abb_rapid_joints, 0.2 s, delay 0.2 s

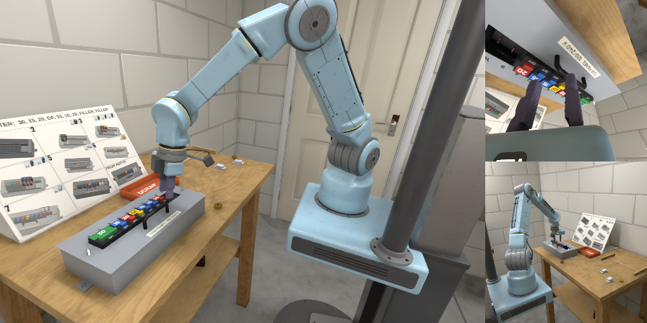R joints -59 36 -29 104 20 48 -61, 463 341 1027, 6 13 -99, -87 49 1, 34. Torso joints 595. Camera 104 747 1325, 35 -86 -37, -91 -40 6
MoveAbsJ [-59.0,35.9,-28.6,103.7,19.7,47.7,-60.9], vmax, fine, tool0;
g_MoveTo 34.4;
Set_torso [594.6];

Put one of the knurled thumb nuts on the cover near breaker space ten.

MoveAbsJ [-55.7,33.0,-31.2,109.4,32.2,51.0,-51.0], vmax, fine, tool0;
